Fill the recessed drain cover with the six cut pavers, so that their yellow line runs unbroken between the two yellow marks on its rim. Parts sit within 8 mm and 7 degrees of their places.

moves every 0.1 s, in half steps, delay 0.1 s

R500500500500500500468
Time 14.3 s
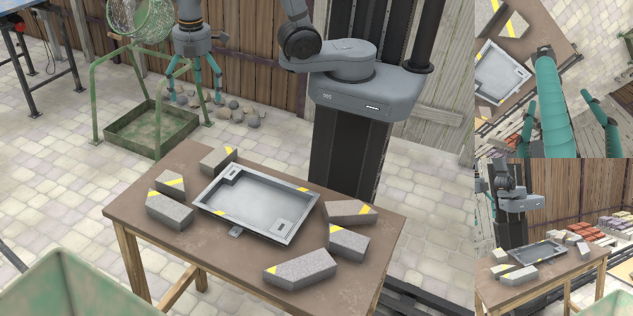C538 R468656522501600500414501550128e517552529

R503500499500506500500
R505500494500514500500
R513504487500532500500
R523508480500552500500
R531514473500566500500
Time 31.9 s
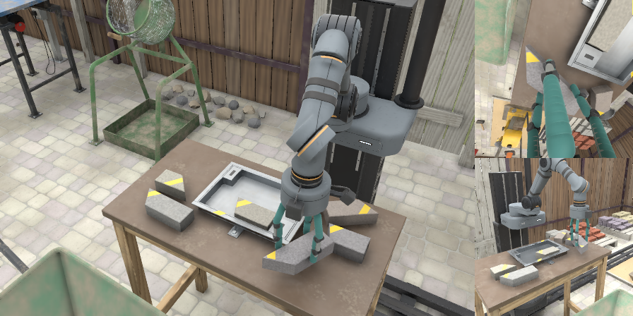C538 R531691416500600500440500580080e549590463

R467478587503420499500
R465492595501418498500
R465496599500418500500
R465496599502418501500
R465498596503418499500
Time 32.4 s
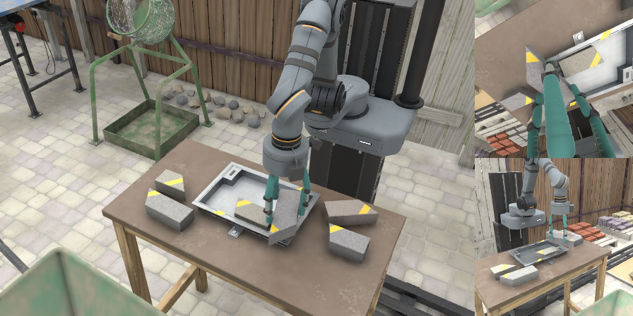C538 R522688441500600500401500515080e544582484

R465500595503418499500
R465502596503418499500
R465506595503418499500
R469512587503422499500
R474514574503428499500
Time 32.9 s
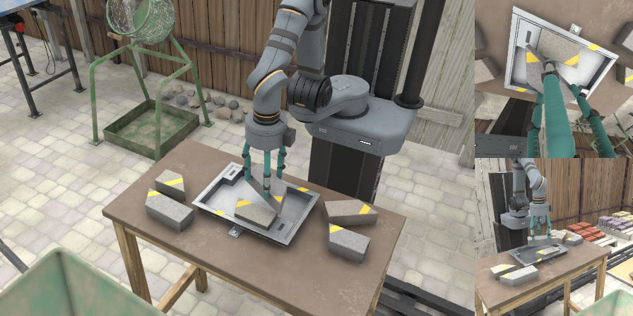C538 R513689467500600501420501440080e539579503

R481514555503444499500
R488510537500462500500
R494506517500480500500
R497502505
hold
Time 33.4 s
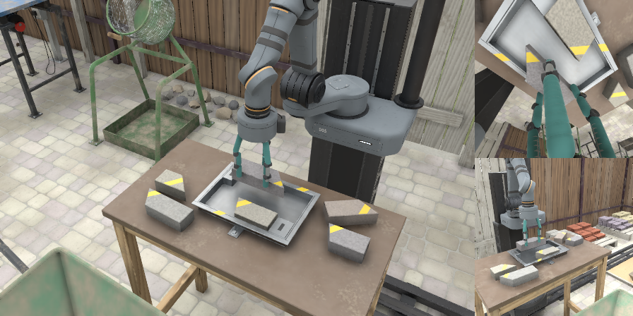C538 R509693478500600501449501414080e535579512

hold
hold
R502502501
R502512501503498499500
R502520501
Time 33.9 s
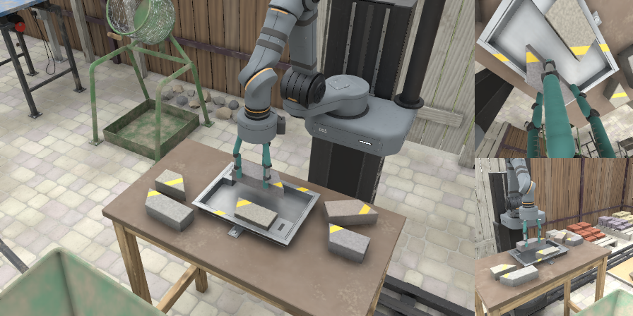C538 R509695478500600501448501414080e535579511

R501524503
R499522506
R500518509
R499512506
R500506504
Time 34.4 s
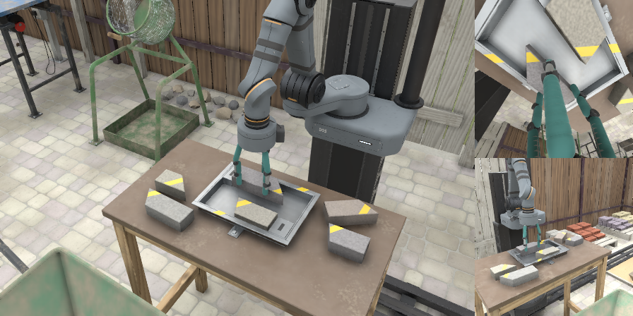C538 R509702479501600502449502414080e531580506

hold
hold
hold
R500500500500500500516
hold
hold
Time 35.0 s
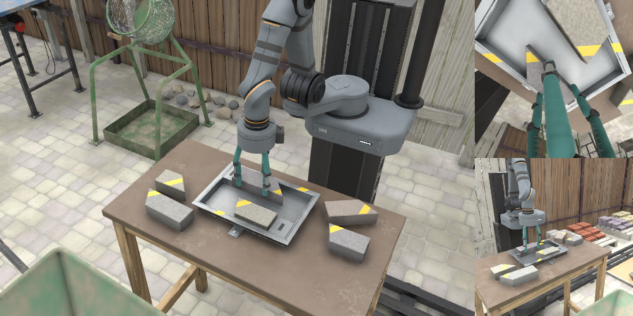C538 R509702480501600502449502414081e530581506

hold
hold
hold
R500498500
R497488501
R488474501
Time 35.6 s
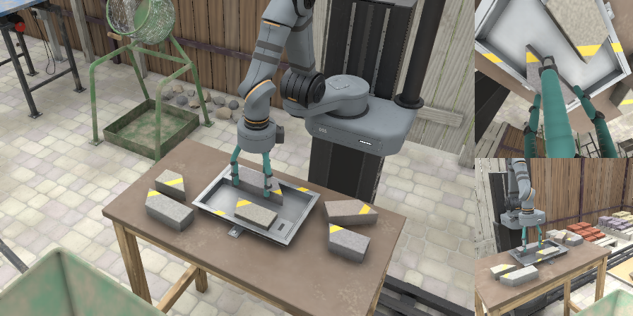C538 R509702480501600502449502414096e530581506

R465462502
R436460501
R405474501
R382492503500498500500
R370502504
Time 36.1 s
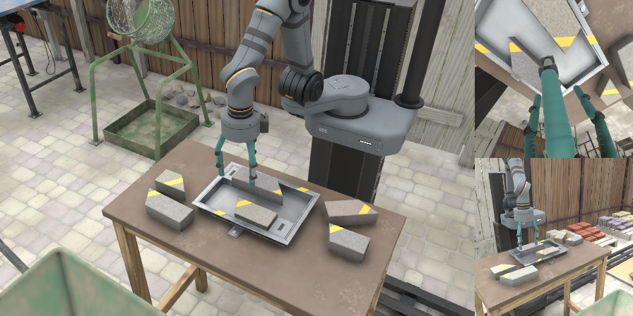C538 R496694480501600502449502414096e527581510

R368504505499498502500
R369506503
R375510504
R395512503498500504500
R420510502
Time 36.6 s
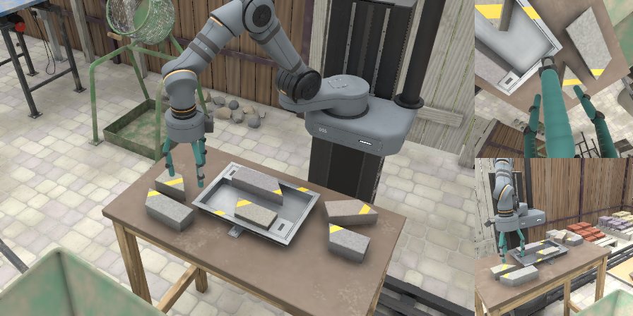C538 R461695481502600501450502413096e503592506

R453506501
R479504498
hold
hold
hold
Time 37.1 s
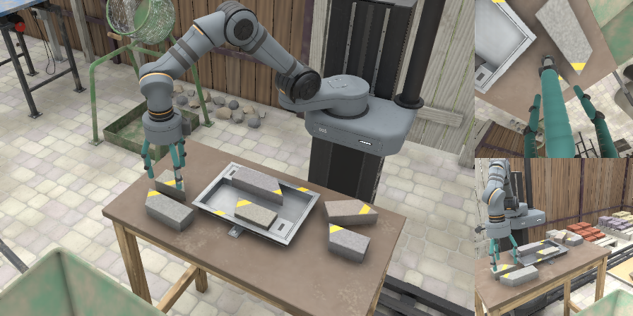C538 R449697481501600501450501413096e496597505

R501514498500498500500
R501528498
R499532497499498502500
R500526500
R500514500
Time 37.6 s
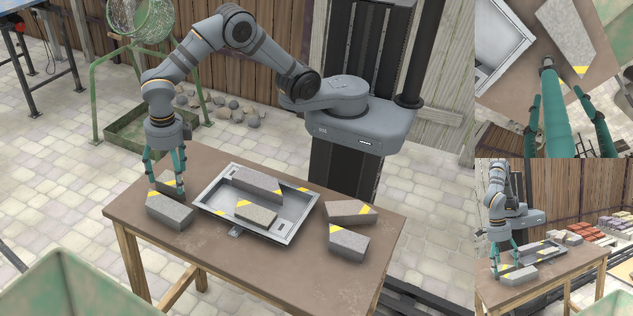C538 R449701481500600500451501413096e495599504

hold
hold
hold
R502500501500500500475
hold
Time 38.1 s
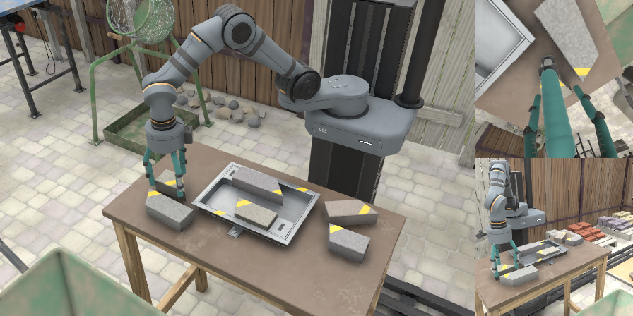C538 R449703481500600500452500412096e494599504

R500500500
hold
hold
hold
R498498499
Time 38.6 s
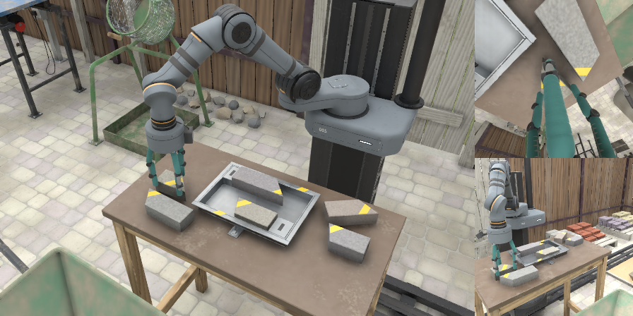C538 R449703481500600500452500412080e494599504

R501486498500502500500
R504470500500508500500
R516444499500522500500
R530426497500540500500
R545436496500560500500
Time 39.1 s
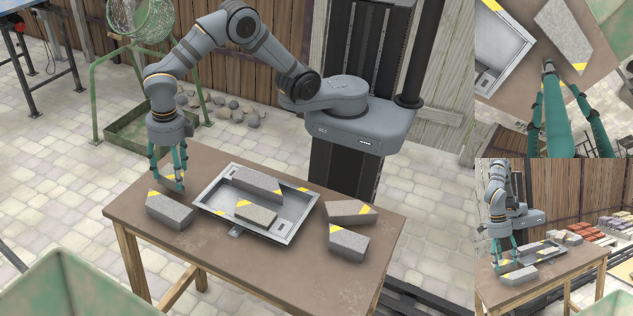C538 R451695480500600500441500419080e497596505

R559458494501574498500
R572478491501580498500
R581492490501582498500
R588498491501584498500
R588498491501584498500
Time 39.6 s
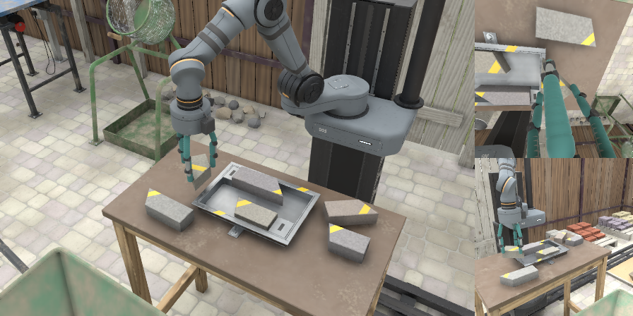C538 R470687478500600500402500479080e513586506

R587498492499584497500
R585498492499584497500
R585498492501584498500
R586498490502584496500
R588498491502584496500
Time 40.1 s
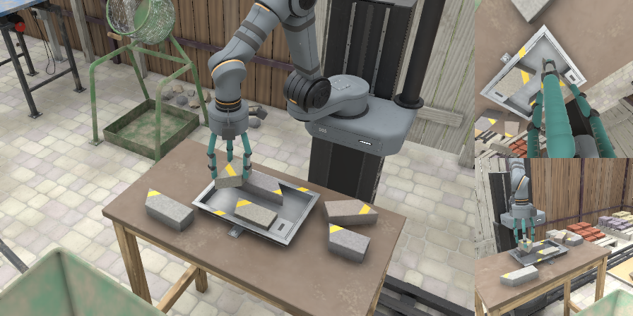C538 R493687476500600500417500556080e531580505

R587498492501584498500
R587498492501584498500
R586496490501584498500
R583498491501584498500
R581500492501584498500
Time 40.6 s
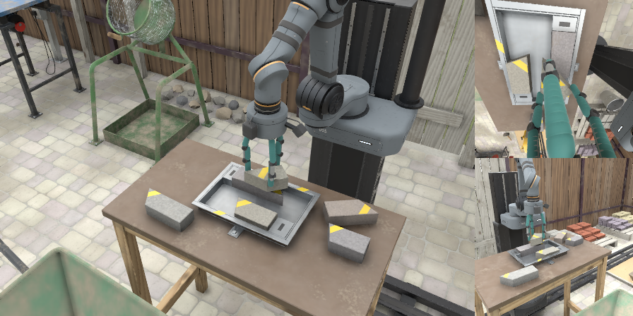C538 R517687473500600500482500598080e550578505

R571504493501580498500
R557506493501574498500
R541506494499558497500
R526506497499538497500e529500483
R513504500500520500500e521500481
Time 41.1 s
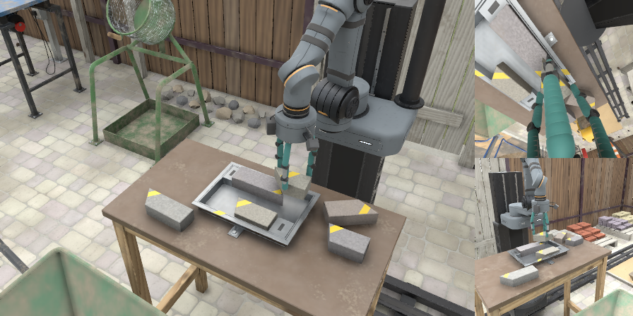C538 R533689471501600500546499589080e564578504

Re509500491
R500498500500500500500
hold
R500498500
hold
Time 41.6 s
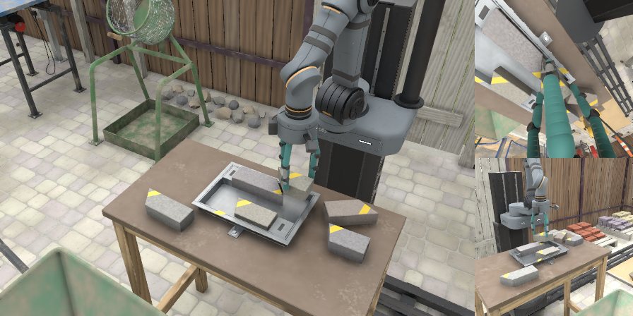C538 R534690471502600501551499586080e566578501

hold
R500506500e507502486
R499514502498502499500e510502471
R501522503e503502468
R501528503e494502468
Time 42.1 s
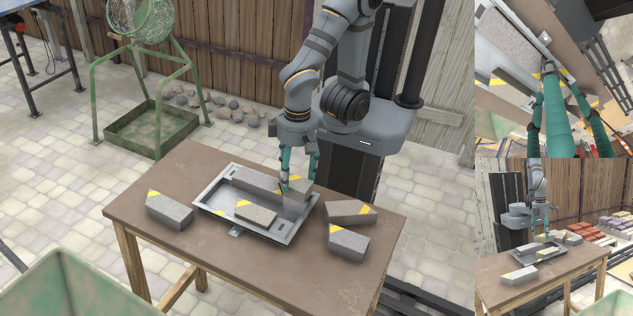C538 R534692471502600500552499586080e567578498

R501530503e490506470
R500530500e486508475
R500524500e488508480
R502518501
R500512500
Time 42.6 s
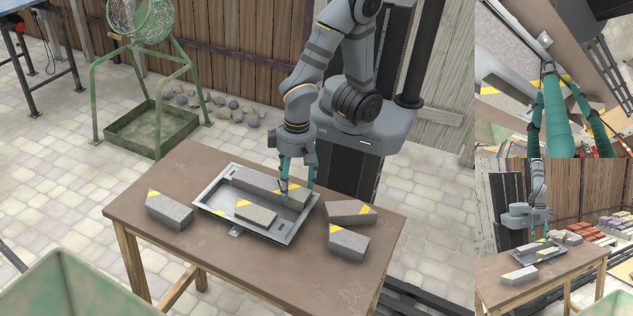C538 R534701471502600500552499586080e563579490

R500506500
hold
hold
R500504500500500500516
hold
hold
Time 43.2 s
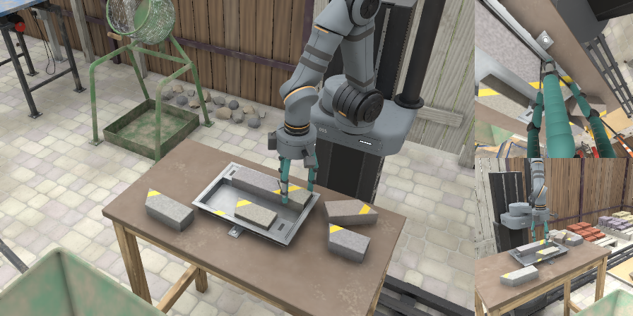C538 R534702471502600500552499586080e562580489

R500500500
hold
hold
R501492498
R502480496e529498506
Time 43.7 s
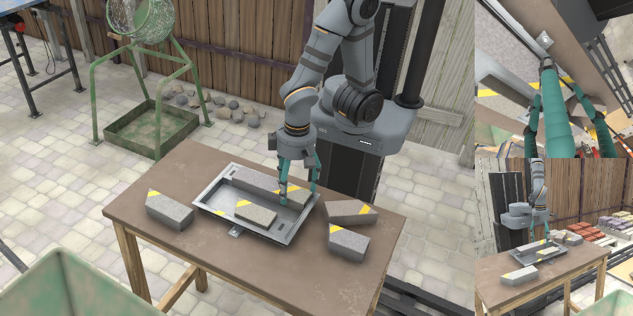C538 R534702471502600500552499586096e562580489

R512468486e545498505
R527460469e552498504
R540468448502498501500
R552484428
R564498414499498502500
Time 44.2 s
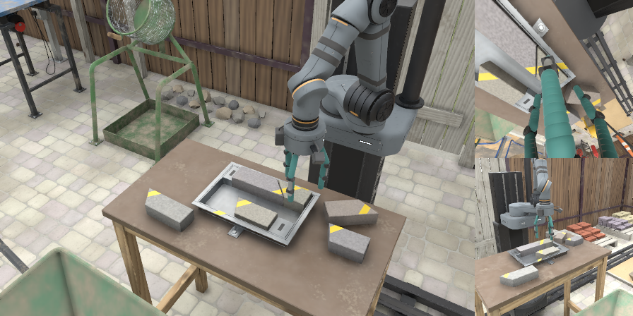C538 R539694465502600500551499586096e572580490

R569504407499496502500
R569506407
R568508411498498499500
R559510420
R547510439
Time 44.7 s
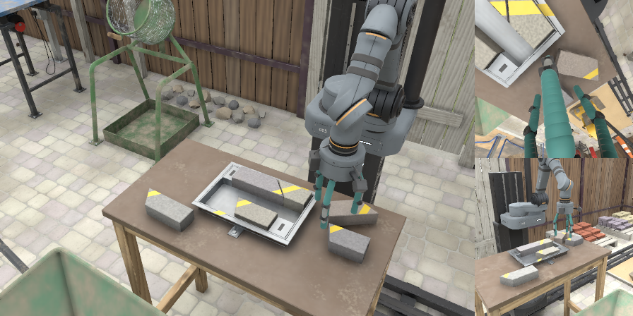C538 R557695440500600502550499587096e579583478

R530510459
R514506480
R504502493498498499500
hold
hold
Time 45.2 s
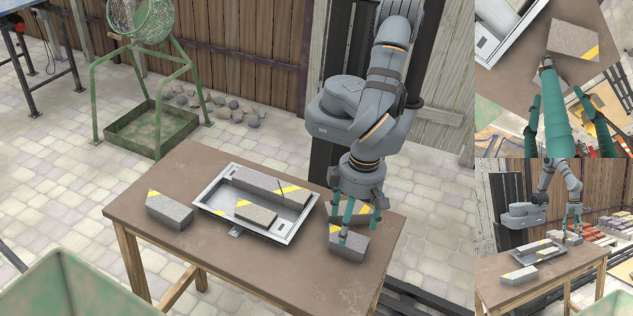C538 R564697431500600501549499587096e582585472

R500502500
hold
R500500500
R500506500
R499520497
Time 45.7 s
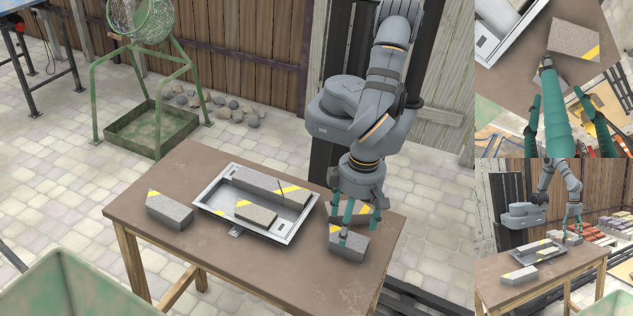C538 R564697431500600501549499587096e582585472

R499528497
R500528500
R500520500
hold
R500502500
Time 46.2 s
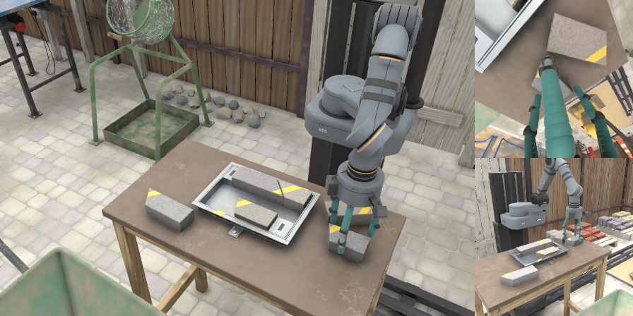C538 R564703430500600501549499587096e580588468

hold
hold
R500500500500500500475
hold
hold
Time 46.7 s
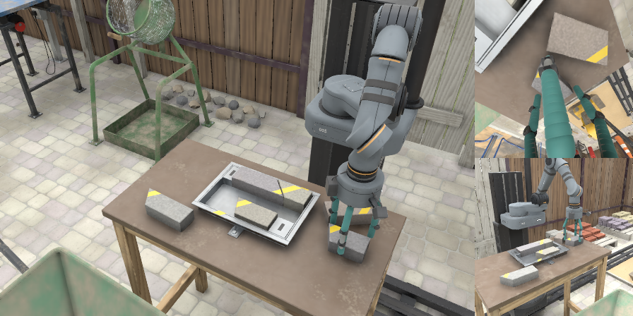C538 R564703430500600501549499587095e580588468

hold
hold
hold
hold
hold
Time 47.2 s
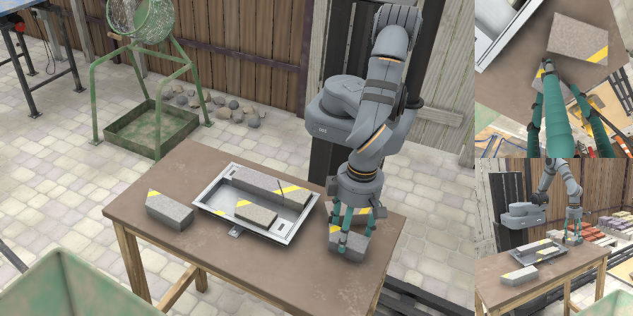C538 R564703430500600501549499587080e580588468

R497492501
R497480501500498500500
R490456502499486502500
R478434507499470502500
R466428514500452500500
